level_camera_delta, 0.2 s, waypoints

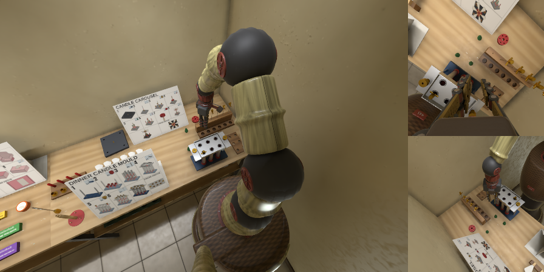R 9 797 549, 0 100 -1, 41 1 91, 26. Base. Camera 1846, 0 87 50, 100 0 0

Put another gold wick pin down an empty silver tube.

R501498565502542500500 B500500500
